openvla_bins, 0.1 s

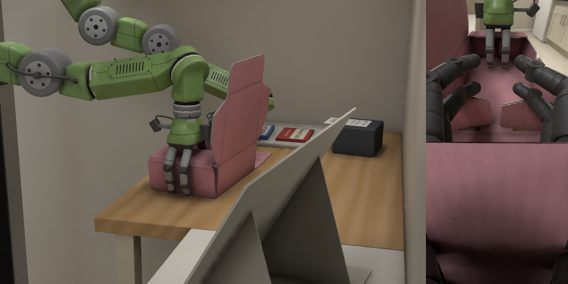R -55 90 1419, 0 97 24, 41 -22 88, 60, tips 19 -38 147, 18 38 147, -18 38 147, -18 -38 147. L 25 -27 1570, -40 35 -85, -91 -9 40, 36, tips 19 26 146, 18 -26 147, -18 -27 147, -18 28 147. Base. Camera 464, 0 -97 -25

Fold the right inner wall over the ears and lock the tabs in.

128 126 128 129 128 128 124 127 126 128 128 129 128 128 130 128 128 127 127 128 128 128 128 128 128 75 128 128 128 128 128 128 128 128 128 128 127 127 128 128 128
